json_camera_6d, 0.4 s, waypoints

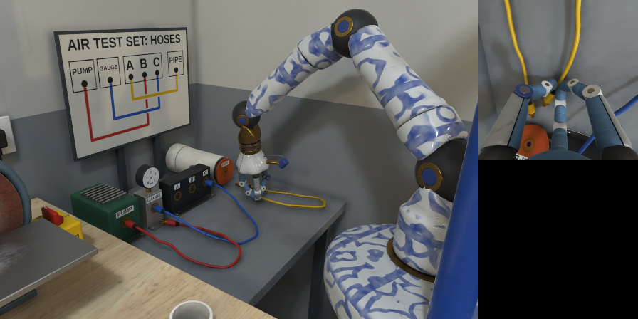R 50 101 1101, 13 86 49, -78 39 -49, 2, tips 0 -11 147, 7 6 145, -2 6 147. Base. Camera 506, 1 -93 -36
{"arm": {"position": [0.050, 0.101, 1.101], "rotation": [0.612, 0.325, -0.721, -0.780, 0.395, -0.485], "gripper": 0.002, "thumb": [0.000, -0.011, 0.147], "index": [0.007, 0.006, 0.145], "middle": [-0.002, 0.006, 0.147]}, "base": [0.000, 0.000, 0.000]}

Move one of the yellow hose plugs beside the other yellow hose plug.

{"arm": {"position": [0.050, 0.101, 1.101], "rotation": [0.612, 0.325, -0.721, -0.780, 0.395, -0.485], "gripper": 0.010, "thumb": [0.000, 0.008, 0.137], "index": [-0.010, -0.007, 0.132], "middle": [0.017, -0.010, 0.130]}, "base": [0.000, 0.000, 0.000]}
